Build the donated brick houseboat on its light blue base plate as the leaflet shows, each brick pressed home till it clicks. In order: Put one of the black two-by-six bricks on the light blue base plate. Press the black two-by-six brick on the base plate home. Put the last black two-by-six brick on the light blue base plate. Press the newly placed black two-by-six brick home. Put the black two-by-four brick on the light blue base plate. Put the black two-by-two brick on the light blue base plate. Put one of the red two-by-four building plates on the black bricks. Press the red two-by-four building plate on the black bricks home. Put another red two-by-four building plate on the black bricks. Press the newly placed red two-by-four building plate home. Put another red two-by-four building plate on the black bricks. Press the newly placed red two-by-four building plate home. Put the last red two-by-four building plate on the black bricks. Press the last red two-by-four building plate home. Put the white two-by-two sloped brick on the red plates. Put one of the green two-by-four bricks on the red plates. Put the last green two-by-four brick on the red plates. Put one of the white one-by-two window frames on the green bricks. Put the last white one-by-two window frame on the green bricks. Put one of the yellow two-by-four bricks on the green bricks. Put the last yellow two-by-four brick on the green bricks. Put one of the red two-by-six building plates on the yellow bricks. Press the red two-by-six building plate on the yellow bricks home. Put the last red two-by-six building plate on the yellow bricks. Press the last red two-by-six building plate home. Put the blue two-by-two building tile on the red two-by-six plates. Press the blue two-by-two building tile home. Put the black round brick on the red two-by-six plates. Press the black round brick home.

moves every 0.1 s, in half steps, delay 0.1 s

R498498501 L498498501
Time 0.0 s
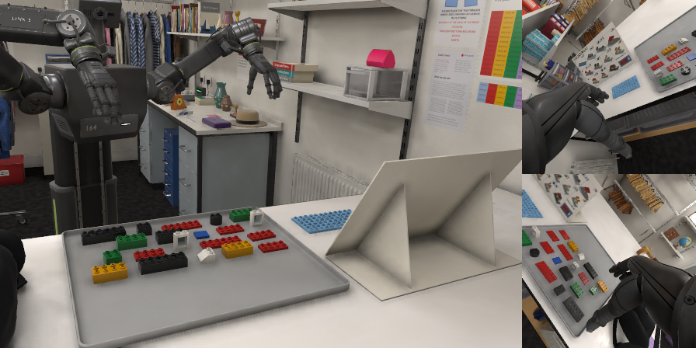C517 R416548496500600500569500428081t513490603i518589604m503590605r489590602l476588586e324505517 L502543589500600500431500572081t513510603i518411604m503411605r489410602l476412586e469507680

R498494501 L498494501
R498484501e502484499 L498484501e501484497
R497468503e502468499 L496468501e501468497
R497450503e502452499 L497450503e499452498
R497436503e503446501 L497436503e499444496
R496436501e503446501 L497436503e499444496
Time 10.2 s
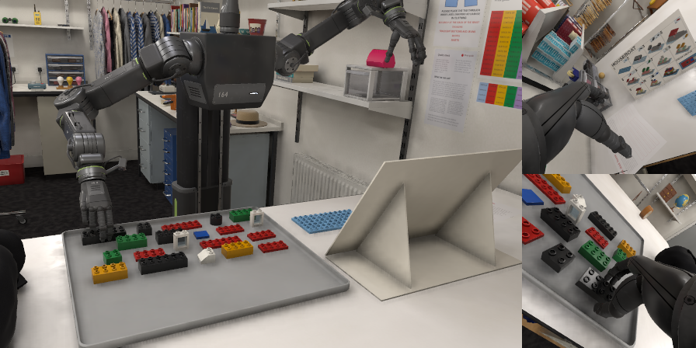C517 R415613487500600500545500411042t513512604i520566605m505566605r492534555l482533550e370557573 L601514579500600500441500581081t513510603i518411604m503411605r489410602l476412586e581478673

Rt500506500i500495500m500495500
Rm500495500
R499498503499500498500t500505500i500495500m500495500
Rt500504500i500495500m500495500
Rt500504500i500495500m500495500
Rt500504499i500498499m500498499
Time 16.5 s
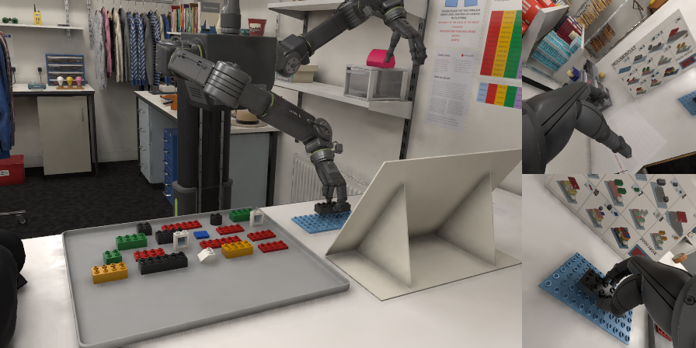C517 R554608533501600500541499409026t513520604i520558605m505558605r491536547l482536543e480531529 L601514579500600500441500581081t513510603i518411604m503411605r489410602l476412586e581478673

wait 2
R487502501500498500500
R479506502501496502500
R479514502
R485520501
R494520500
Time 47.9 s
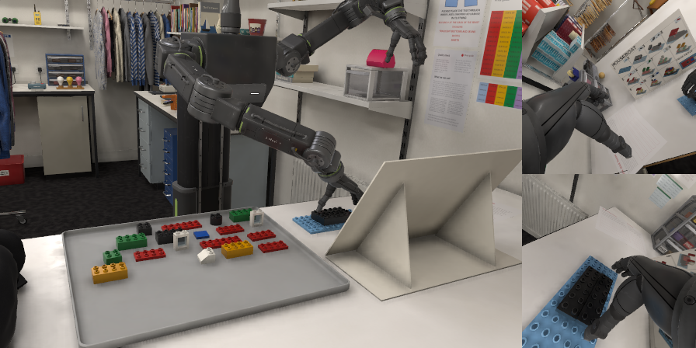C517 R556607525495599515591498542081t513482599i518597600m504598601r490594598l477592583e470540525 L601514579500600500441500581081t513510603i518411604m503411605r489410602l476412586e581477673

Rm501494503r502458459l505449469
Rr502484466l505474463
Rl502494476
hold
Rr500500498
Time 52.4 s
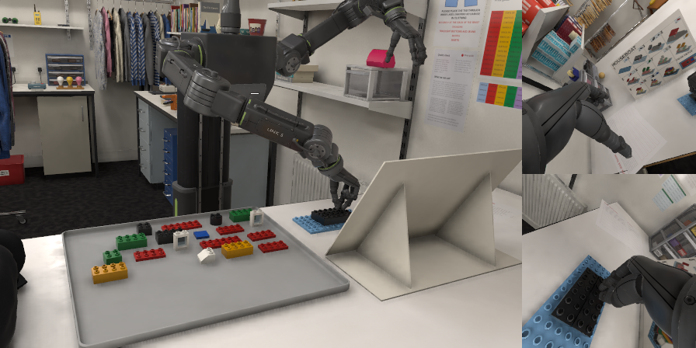C517 R558606527500600501591500542000t513532605i520543606m505545605r492534556l482532551e468536523 L601514579500600500441500581081t513510603i518411604m503411605r489410602l476412586e581477673

Rt500504499i499497499m500498499
R496498501500498500500t501513495i498493497m499494497r500500498l500500498
R496502501500496500500l501500498
R496508501t500505498i499497499m500497499r500500497l501500498
R498512501t500503499i499498499m500499499l501500498
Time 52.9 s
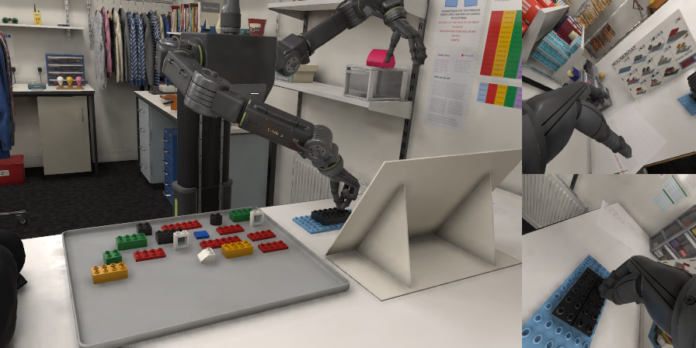C517 R558606527499600501590500543000t513536604i520541605m505541605r492534554l483532549e468536523 L601514579500600500441500581081t513510603i518411604m503411605r489410602l476412586e581477673

R498514501r500500498l500500498
R498518501r500500498
R496522501r500501498l500501499
R496524501
R494526502t501508497i499493498m500497500r500501500
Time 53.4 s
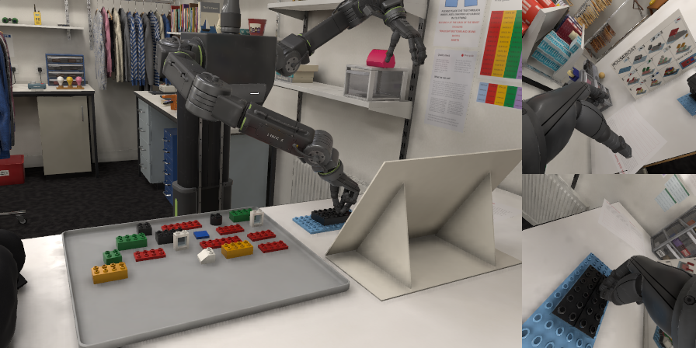C517 R558609527500600501590500543000t513535604i519541605m505541603r492534551l482533546e469539524 L601513579500600500441500581081t513510603i518411604m503411605r489410602l476412586e581477673

R494528500t501509497i499496499
R493530498t501511496i499496498m500498500
R493532498t501512495m500498500
Rt501513495i499496498m500498500
R493532498t501514495i498495498m500497500
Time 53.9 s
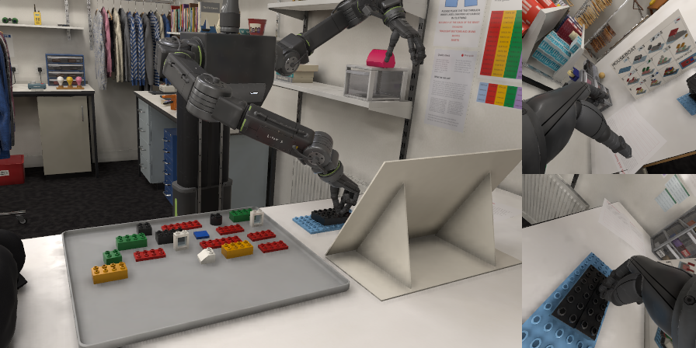C517 R558610527501600500590499543000t513534604i520540604m505539602r492535551l482534546e470540525 L601513580500600500441500581081t513510603i518411604m503411605r489410602l476412586e581477673

R493534498t502516494r500500499l500500499
Ri497491497m499496500
R493534498t502518493i497490496
R493522498t502519492m500496499e501502502
R492502497t503520492i497491496m500496499r500500499l500501499
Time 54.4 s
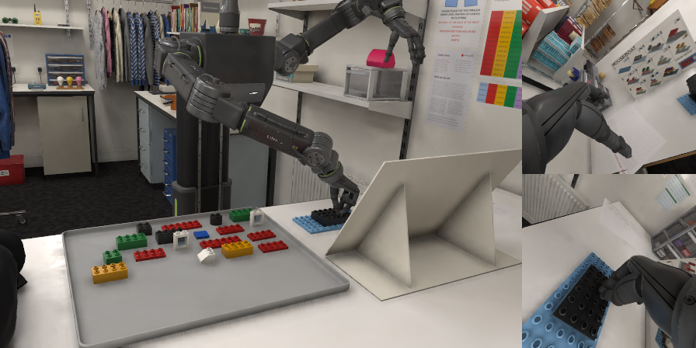C517 R558610528500600500590500543000t512534604i519539604m504538602r492535550l482534546e470541526 L601513580500600500441500581081t513510603i518411604m503411605r489410602l476412586e581477673

R492488497t503521491
R495478498500500500500t503522490i499491496m499495498
R490474497t504523489i501490495m500494497r499501499
R482478498t504524488m500494496l500500499
R472488494t505524488i499489495m501493496r500501499
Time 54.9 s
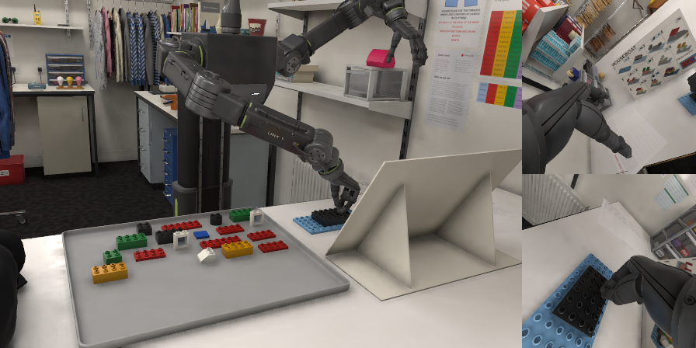C517 R558607526500600500590500543000t511537604i517540604m503538603r491535549l482535545e469537524 L602514578500600500441500581081t513510603i518411604m503411605r489410602l476412586e581477673

R465496488t505524488i499489495
R467506487t503521490i498491496m499495497
R477514491t503520490
R490520497i499490495m499494496
R496522500t503517492i502491496m499497498r500501498l500501498
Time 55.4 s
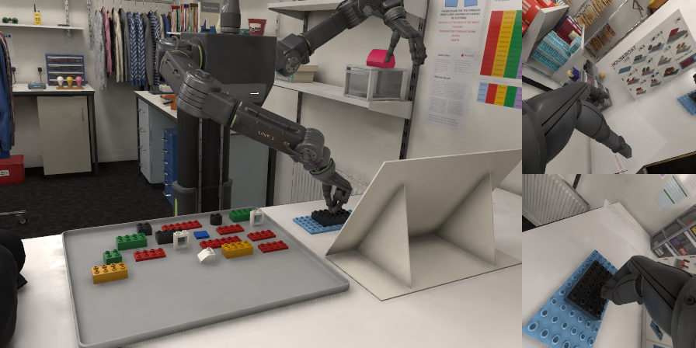C517 R552608524500600500590500543000t512536604i515541605m505537603r492536548l482534544e464537521 L601514579500600500441500581081t513510603i518411604m503411605r489410602l476412586e581477673

R496524501t501508497i502497499m499501501
R496522501t499500499i501502500m499504502l500501499
R496526501t500501499r500499501l501499502
R496528500r500499503
R493530498t500503498r500499503l501499503
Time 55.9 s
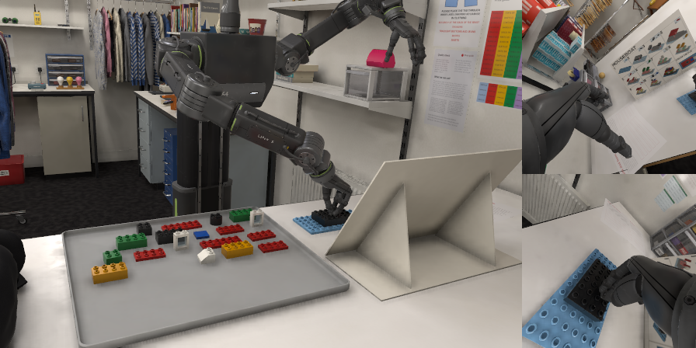C517 R553609525501600500590499543000t512535604i519538603m504539604r492536547l482535543e464539522 L601513580500600500441500581081t513510603i518411604m503411605r489410602l476412586e581477673

R491532499
R491534499t500502498i502504502r500499501
Rt500502499
R490536497i502505503m499503502
Rt499503499m499504502r500500501
